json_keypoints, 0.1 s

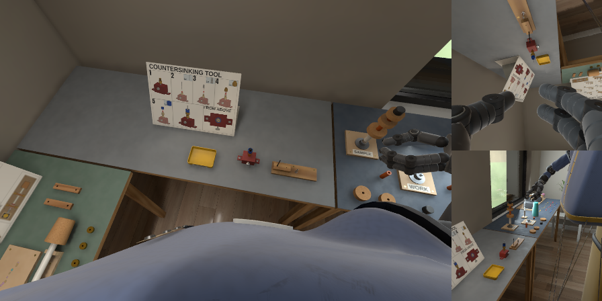R 367 -504 368, 43 73 -53, -81 57 13, 30, tips 0 -27 177, 15 25 178, -15 26 178. Camera 113 -15 916, 46 -3 -89, -7 -100 -1
{"arm": {"points": [316.2, -591.5, 431.7, 387.7, -518.0, 364.6, 346.8, -489.4, 371.1], "thumb": [0.0, -27.3, 176.6], "index": [15.2, 25.5, 178.3], "middle": [-15.2, 25.5, 178.3]}}

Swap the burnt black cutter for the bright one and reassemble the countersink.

{"arm": {"points": [327.7, -548.6, 390.6, 405.4, -479.4, 325.6, 370.5, -445.8, 339.3], "thumb": [0.0, -27.4, 176.9], "index": [15.2, 25.1, 178.2], "middle": [-15.2, 25.1, 178.2]}}
